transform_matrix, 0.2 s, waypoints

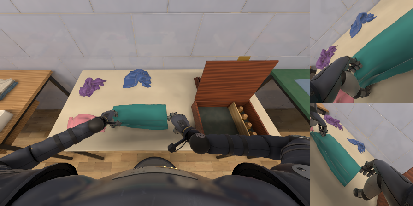R 349 -98 121, 24 9 -97, 90 35 26, 50, tips 15 14 124, 21 79 125, 4 80 125, -13 80 122, -27 82 109. L 418 270 15, 1 0 -100, -100 -1 -1, 66, tips 15 -8 124, 21 -89 125, 4 -89 125, -12 -86 122, -27 -87 109. Base. Head 0 57. Camera 119 -1 707, 54 0 -84, 0 -100 0
right matrix: -0.363 0.900 0.241 0.349 0.932 0.350 0.095 -0.098 0.001 0.259 -0.966 0.121; gripper: 0.050; thumb: 0.015 0.014 0.124; index: 0.021 0.079 0.125; middle: 0.004 0.080 0.125; ring: -0.013 0.080 0.122; little: -0.027 0.082 0.109
left matrix: 0.015 -1.000 0.007 0.418 -1.000 -0.015 -0.003 0.270 0.003 -0.007 -1.000 0.015; gripper: 0.066; thumb: 0.015 -0.008 0.124; index: 0.021 -0.089 0.125; middle: 0.004 -0.089 0.125; ring: -0.012 -0.086 0.122; little: -0.027 -0.087 0.109
base: 0.000 0.000 0.000
head: -0.001 0.999

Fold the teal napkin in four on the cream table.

right matrix: -0.363 0.901 0.240 0.349 0.932 0.350 0.094 -0.098 0.001 0.258 -0.966 0.120; thumb: 0.015 0.015 0.124; middle: 0.004 0.079 0.125; ring: -0.013 0.079 0.122; little: -0.028 0.082 0.109
left matrix: 0.016 -1.000 -0.004 0.417 -1.000 -0.016 -0.005 0.270 0.005 0.004 -1.000 0.012; gripper: 0.073; thumb: 0.015 -0.005 0.124; middle: 0.003 -0.096 0.126; ring: -0.012 -0.090 0.122; little: -0.027 -0.088 0.109
